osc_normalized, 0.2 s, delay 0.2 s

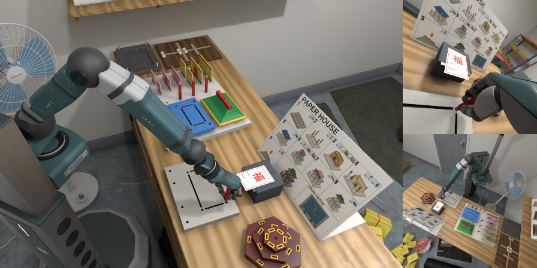R 192 -604 75, 0 1 -100, 19 -98 -1, 6, tips 15 36 124, 24 56 125, 6 59 125. Base. Camera -347 -732 928, 64 27 -72, 40 -92 1

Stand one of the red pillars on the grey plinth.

[0.004, 0.000, 0.000, -0.012, 0.004, 0.007, 1.00, 0.000, 0.000, 0.000, 0.000, 0.000, 0.000, 0.000, 0.000, 0.000, 0.000, 0.000, 0.000]
